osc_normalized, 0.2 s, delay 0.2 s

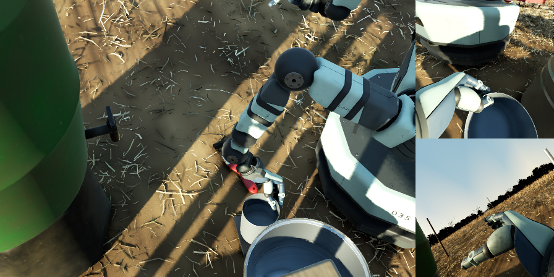R 543 -96 466, 62 78 4, 75 -61 26, 81, tips 13 -10 103, 18 89 104, 3 90 105, -11 90 102. L 299 335 133, -47 57 -67, 53 79 30, 0, tips 11 -34 104, 19 -41 104, 4 -47 105, -11 -49 102. Camera 246 921 1194, 24 -54 -81, -90 -43 2

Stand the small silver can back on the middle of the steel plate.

[0.000, 0.000, 0.000, 0.000, 0.000, 0.000, -1.00, 0.000, 0.000, 0.000, 0.000, 0.000, 0.000, 0.000, 0.000, 0.000, 0.000, 0.000, 0.000, -0.001, -0.007, -0.044, 0.000, 0.000, 0.000, 0.99, 0.000, 0.000, 0.000, 0.000, 0.000, 0.000, 0.000, 0.000, 0.000, 0.000, 0.000, 0.000]
